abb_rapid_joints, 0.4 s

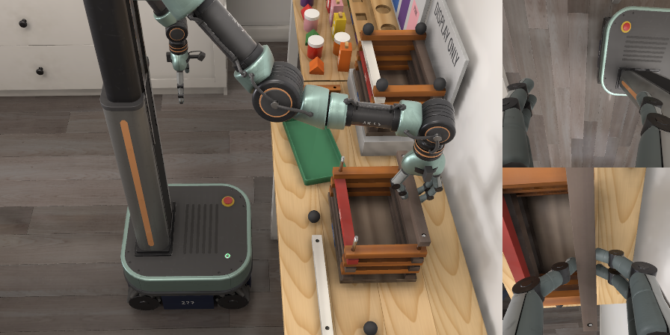R joints 35 18 54 15 -90 -10, 586 -398 973, 2 0 -100, 100 1 2, 18, tips 0 -18 144, 12 17 146, -12 17 146. L joints -41 8 68 13 -27 84, 0 300 677, 0 0 -100, 0 -100 0, 126, tips 0 75 145, 12 -74 147, -12 -74 147. Torso joints 916. Base. Camera 196 -1204 2044, 2 64 -77, 100 -2 1
T_ROB_R: MoveAbsJ [35.2,17.7,54.3,14.7,-89.6,-10.5], vmax, fine, tool0;
T_ROB_R: g_MoveTo 17.6;
T_ROB_R: Set_thumb [0.0,-17.9,144.4];
T_ROB_R: Set_index [11.5,16.8,146.2];
T_ROB_R: Set_middle [-11.5,16.9,146.0];
T_ROB_L: MoveAbsJ [-41.0,7.7,67.7,12.7,-27.0,83.7], vmax, fine, tool0;
T_ROB_L: g_MoveTo 126.1;
T_ROB_L: Set_thumb [0.0,75.1,145.4];
T_ROB_L: Set_index [11.5,-74.1,146.5];
T_ROB_L: Set_middle [-11.5,-74.1,146.5];
Set_torso [915.8];
Set_base [0.0,0.0,0.0];

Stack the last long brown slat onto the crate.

T_ROB_R: MoveAbsJ [35.7,17.2,50.7,14.2,-86.6,-11.1], vmax, fine, tool0;
T_ROB_R: g_MoveTo 2.9;
T_ROB_R: Set_thumb [0.0,9.7,130.2];
T_ROB_R: Set_index [11.5,-5.6,136.7];
T_ROB_R: Set_middle [-11.5,-4.5,136.7];
Set_base [-0.1,0.1,0.0];
